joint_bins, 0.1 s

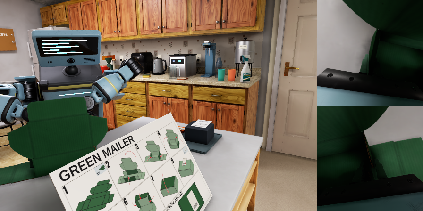R joints 140 43 -119 118 -124 62 -94, 568 -191 28, 56 1 -83, 3 -100 1, 28. L joints 148 11 -123 99 -92 57 -92, 563 36 39, 37 0 -93, 1 -100 0, 8. Torso joints 315. Base. Camera 1512 -38 469, -89 37 -25, 40 92 -3

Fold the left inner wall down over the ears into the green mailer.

136 132 132 135 138 134 124 66 128 128 128 128 128 128 128 1 128 128 128 128
